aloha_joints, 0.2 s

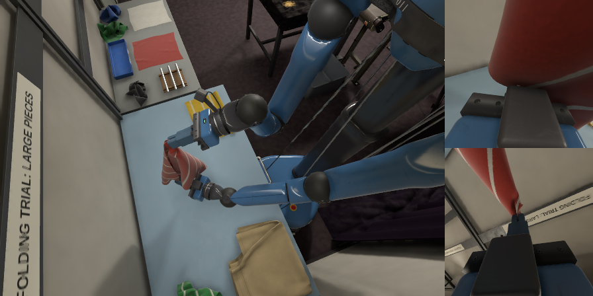R joints -19 19 135 -34 -89 -147, 586 -175 1324, 89 -29 -34, 39 87 29, 3. L joints -29 27 45 109 -22 -114, 648 -192 984, 63 -76 -17, -77 -64 0, 4. Torso joints 797. Base. Camera 579 112 1826, -17 -37 -91, -86 50 -4
[-0.508, 0.475, 0.784, 1.894, -0.387, -1.984, 0.05, -0.330, 0.334, 2.360, -0.599, -1.557, -2.568, 0.03, 0.797, 0.000, 0.000, 0.000]

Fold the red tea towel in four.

[-0.508, 0.476, 0.782, 1.897, -0.387, -1.987, 0.00, -0.331, 0.335, 2.361, -0.600, -1.557, -2.568, 0.03, 0.797, 0.000, 0.000, 0.000]
